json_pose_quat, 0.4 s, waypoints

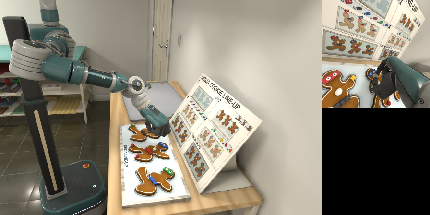R 302 -606 63, -1 1 -100, 61 -79 -1, 3, tips 18 33 106, 18 58 108, 6 45 65, -10 42 58, -22 41 52. Base. Camera -67 -1187 554, 48 74 -46, 85 -52 5
{"arm": {"position": [0.302, -0.606, 0.063], "rotation": [0.004, -0.947, -0.322, 0.002], "gripper": 0.003, "thumb": [0.018, 0.033, 0.106], "index": [0.018, 0.058, 0.108], "middle": [0.006, 0.045, 0.065], "ring": [-0.010, 0.042, 0.058], "little": [-0.022, 0.041, 0.052]}, "base": [0.000, 0.000, 0.000]}

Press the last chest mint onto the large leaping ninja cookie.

{"arm": {"position": [0.254, -0.697, 0.057], "rotation": [0.002, -0.990, -0.140, 0.003], "gripper": 0.000, "thumb": [0.018, 0.035, 0.104], "index": [0.020, 0.054, 0.106], "ring": [-0.011, 0.042, 0.058], "little": [-0.021, 0.041, 0.052]}}
